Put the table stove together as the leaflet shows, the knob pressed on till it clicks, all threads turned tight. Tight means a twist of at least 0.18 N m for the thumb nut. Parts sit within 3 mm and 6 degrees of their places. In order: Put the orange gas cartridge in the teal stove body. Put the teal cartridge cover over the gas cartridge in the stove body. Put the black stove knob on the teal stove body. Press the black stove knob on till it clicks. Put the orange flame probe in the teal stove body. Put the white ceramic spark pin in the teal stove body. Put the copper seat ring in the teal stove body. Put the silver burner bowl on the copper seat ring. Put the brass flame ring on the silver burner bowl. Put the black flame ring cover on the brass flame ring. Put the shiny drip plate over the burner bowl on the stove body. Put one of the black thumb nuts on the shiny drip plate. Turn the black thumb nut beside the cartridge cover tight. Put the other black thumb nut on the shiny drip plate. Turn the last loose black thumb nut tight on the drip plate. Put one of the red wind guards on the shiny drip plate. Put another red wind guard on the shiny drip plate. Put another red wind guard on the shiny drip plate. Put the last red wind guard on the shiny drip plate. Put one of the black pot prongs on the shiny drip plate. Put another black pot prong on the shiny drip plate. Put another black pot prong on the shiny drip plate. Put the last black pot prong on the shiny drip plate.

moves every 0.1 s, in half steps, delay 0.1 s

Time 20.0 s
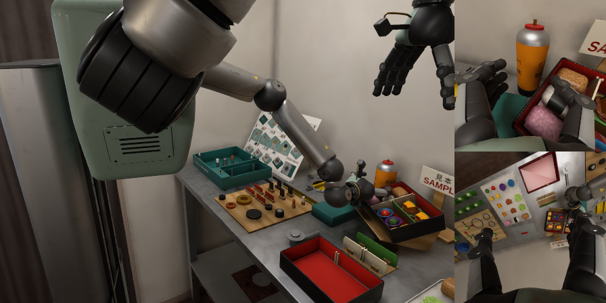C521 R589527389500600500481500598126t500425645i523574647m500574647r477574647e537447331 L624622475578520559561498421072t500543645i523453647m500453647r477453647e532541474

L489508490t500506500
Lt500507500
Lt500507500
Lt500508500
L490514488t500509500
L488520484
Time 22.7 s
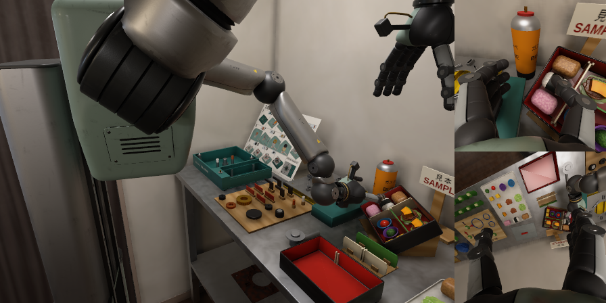C521 R589527389500600500481500598126t500425645i523574647m500574647r477574647e537447331 L616621467582533547549504413064t500543645i523460647m500460647r477460647e533529483

L505488504493524526500t500489500i500512500m500512500r500512500e497438535
L504494502492524529500t500488500i500512500m500512500r500512500e489452538
L504494502492526529500t500488500i500506500m500506500r500506500e486456537
L504494502493526526500t500490500i500506500m500506500r500506500e483466537
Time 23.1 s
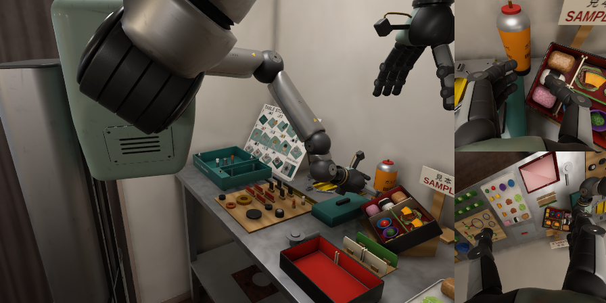C521 R589527389500600500481500598126t500425645i523574647m500574647r477574647e537447331 L617620468580552530530507405039t500531645i523474647m500474647r477474647e531517491

L506494501493526526500t500495500i500504500m500504500r500504500e481478536
L506494501493524526500t500498499i500502499m500502499r500502499e479488535
L506496501493524526500t500490497i500506498m500506498r500506498e480494532
L507494500493526526500t500498500i500502500m500502500r500502500e485496521
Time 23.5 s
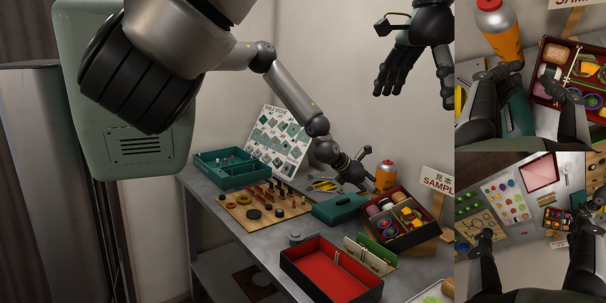C521 R589527389500600500481500598126t500425645i523574647m500574647r477574647e537447331 L618619468574566514513507401029t500524645i523478647m500478647r477478647e527514497

L506494501493526526500t500493498i500504499m500504499r500504499e490502514
L506496501494522523500t500503501i500499501m500499501r500499501e492506510
L503496501494518520500
L502496499496510512500i500498501m500498501r500498501
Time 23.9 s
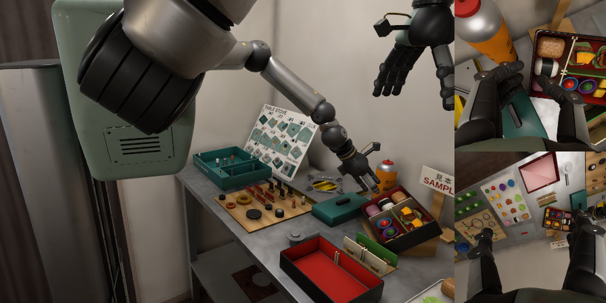C521 R589528389500600500481500598126t500425645i523574647m500574647r477574647e537447331 L620619468562579497493502400020t500519643i523481646m500481646r477481646e524514502

Lt500502501
hold
L497498499500500500500
hold
